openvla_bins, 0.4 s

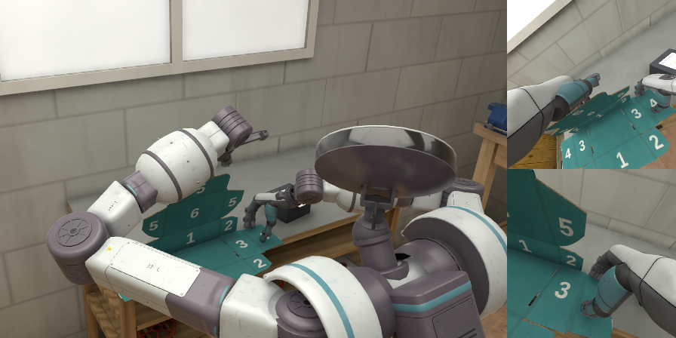R 10 194 1714, -35 89 31, -53 -45 71, 59, tips 21 18 154, 30 98 155, 6 98 155. L -103 60 1487, -1 92 40, 55 34 -76, 0, tips 83 -118 98, 33 -100 129, 7 -105 137. Base. Camera 1784, 5 -89 -45

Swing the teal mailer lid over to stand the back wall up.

128 128 128 128 128 128 133 128 127 128 128 128 128 127 129 128 140 194 136 128 128 128 0 128 128 128 128 128 129 128 128 128 128 128 128
